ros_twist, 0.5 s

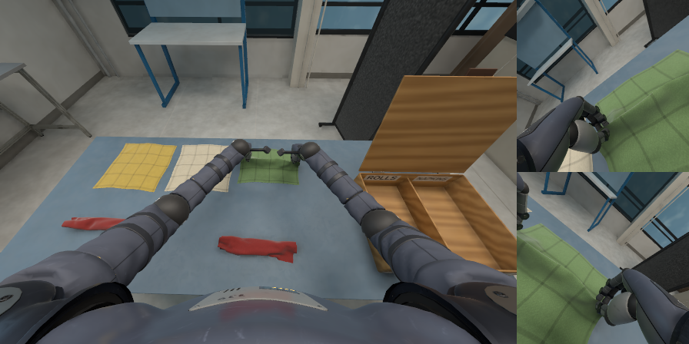R 658 -173 62, 4 0 -100, 100 -1 4, 0, tips 16 42 123, 21 56 125, 4 56 125, -12 52 121, -28 53 110. L 673 52 56, 2 0 -100, -100 1 -2, 0, tips 16 -44 122, 21 -58 125, 4 -58 124, -13 -56 122, -27 -57 109. Base. Head 0 54. Camera 123 0 715, 58 0 -81, 0 -100 0

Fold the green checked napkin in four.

right_twist: {linear: {x: 0.000, y: 0.000, z: 0.000}, angular: {x: 0.00, y: 0.00, z: 0.00}}
right_gripper: {position: 0.000}
right_thumb: {thumb_x: 0.000, thumb_y: 0.000, thumb_z: 0.000}
right_index: {index_x: 0.000, index_y: 0.000, index_z: 0.000}
right_middle: {middle_x: 0.000, middle_y: 0.000, middle_z: 0.000}
right_ring: {ring_x: 0.000, ring_y: 0.000, ring_z: 0.000}
right_little: {little_x: 0.000, little_y: 0.000, little_z: 0.000}
left_twist: {linear: {x: -0.016, y: 0.004, z: 0.012}, angular: {x: 0.00, y: 0.00, z: 0.00}}
left_gripper: {position: 0.000}
left_thumb: {thumb_x: 0.000, thumb_y: -0.004, thumb_z: 0.000}
left_index: {index_x: -0.001, index_y: 0.003, index_z: -0.001}
left_middle: {middle_x: 0.000, middle_y: 0.005, middle_z: -0.001}
left_ring: {ring_x: 0.000, ring_y: 0.002, ring_z: 0.000}
left_little: {little_x: 0.000, little_y: 0.002, little_z: 0.000}
cmd_vel: {linear: {x: 0.000, y: 0.000}, angular: {z: 0.000}}
head: {pan: 0.00, tilt: 0.00}
